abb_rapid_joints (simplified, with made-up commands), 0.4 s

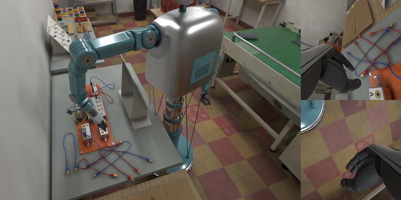R joints -14 15 -1 33 0 -23 1, -22 -415 603, -68 -22 -70, 73 -11 -67, 25, tips 15 27 124, 21 67 125, 4 67 126. L joints -14 98 -56 93 -65 60 -15, 29 540 933, -2 -24 -97, 99 16 -6, 14, tips 15 -26 124, 15 -67 125, 6 -43 74. Torso joints 470. Base. Camera -698 800 1795, 57 -48 -67, -63 -78 2
T_ROB_R: MoveAbsJ [-14.1,14.6,-1.5,33.1,0.3,-23.4,1.1], v10, fine, tool0;
T_ROB_R: g_MoveTo 25.0;
T_ROB_R: Set_thumb [15.1,26.8,124.1];
T_ROB_R: Set_index [21.1,66.5,125.2];
T_ROB_R: Set_middle [4.2,67.2,125.6];
T_ROB_L: MoveAbsJ [-14.1,97.6,-56.1,92.9,-64.6,60.2,-14.9], v10, fine, tool0;
T_ROB_L: g_MoveTo 13.6;
T_ROB_L: Set_thumb [15.1,-26.4,123.8];
T_ROB_L: Set_index [15.4,-66.7,125.2];
T_ROB_L: Set_middle [6.1,-43.3,74.0];
Set_torso [469.5];
Set_base [0.0,0.0,0.0];

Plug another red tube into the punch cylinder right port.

T_ROB_R: g_MoveTo 25.3;
T_ROB_R: Set_thumb [15.2,26.7,124.2];
T_ROB_R: Set_index [21.0,66.7,125.3];
T_ROB_R: Set_middle [4.2,67.4,125.0];
T_ROB_L: MoveAbsJ [-15.4,86.8,-60.4,77.0,-50.5,65.4,-40.5], v200, fine, tool0;
T_ROB_L: Set_thumb [15.4,-26.5,123.8];
T_ROB_L: Set_index [15.8,-66.6,125.2];
T_ROB_L: Set_middle [5.9,-43.8,73.6];
